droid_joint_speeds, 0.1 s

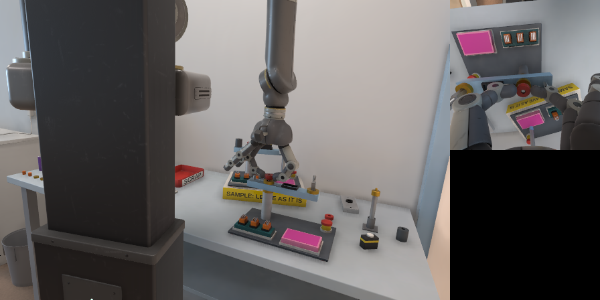R joints 51 38 5 138 -21 7 -99, 295 -239 136, 1 2 -100, 36 93 3, 24, tips 0 -27 158, 30 124 158, 0 20 160, -30 124 158. Torso joints 913. Base. Camera -499 -291 385, 95 22 -21, 23 -97 4

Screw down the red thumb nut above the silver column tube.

[0.11, 0.01, 0.12, 0.00, -0.63, 0.03, -0.67, 0.86, 0.000, 0.000, 0.000, 0.000, 0.000, 0.000, 0.000, 0.029, -0.009, 0.000, 0.000, 0.000, 0.000, 0.000, 0.000, 0.00]
